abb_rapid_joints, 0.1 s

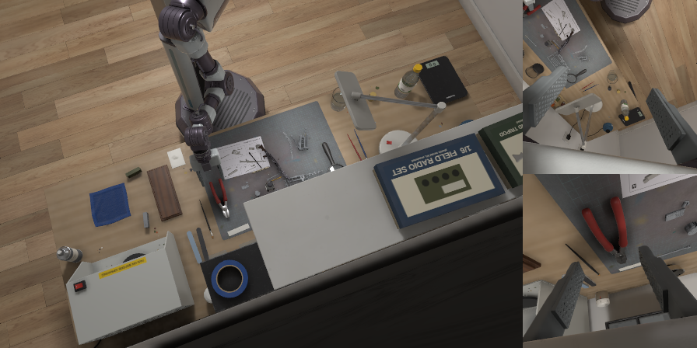R joints 16 -8 75 119 -10 -88 -20, 320 -555 836, 38 -38 -84, 75 66 4, 70. L joints 163 -10 -134 51 15 111 -119, 371 -74 1496, 0 0 -100, 0 100 0, 104. Torso joints 765. Camera 683 -873 2376, -12 26 -96, 91 42 0
T_ROB_R: MoveAbsJ [16.0,-7.7,75.3,119.5,-9.8,-88.0,-20.1], vmax, fine, tool0;
T_ROB_R: g_MoveTo 70.0;
T_ROB_L: MoveAbsJ [163.3,-9.9,-134.0,50.9,15.0,111.1,-119.3], vmax, fine, tool0;
T_ROB_L: g_MoveTo 104.0;
Set_torso [764.6];

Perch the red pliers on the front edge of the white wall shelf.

T_ROB_R: MoveAbsJ [13.3,-6.4,72.1,117.7,-11.1,-88.9,-18.9], vmax, fine, tool0;
T_ROB_L: MoveAbsJ [163.4,-9.8,-134.0,51.1,15.1,111.0,-119.3], vmax, fine, tool0;
